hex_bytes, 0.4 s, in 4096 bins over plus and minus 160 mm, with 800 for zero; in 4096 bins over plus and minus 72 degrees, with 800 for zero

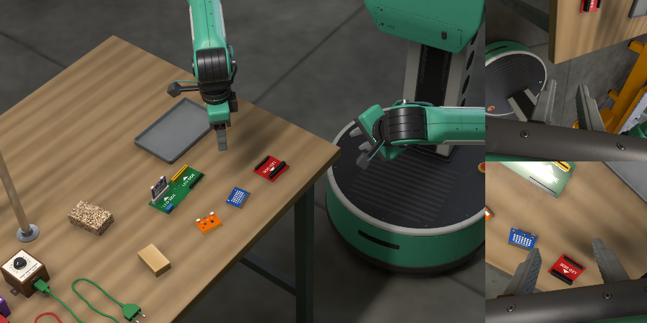R -127 1303 1339, 0 100 1, -14 -1 99, 63. L 185 1257 1260, -34 74 59, -54 -66 52, 26. Camera 1427, -4 72 69, 100 6 0

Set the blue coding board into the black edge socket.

7AA4D392B8067FF9CE6C97FF9107BE6887C58A9C46
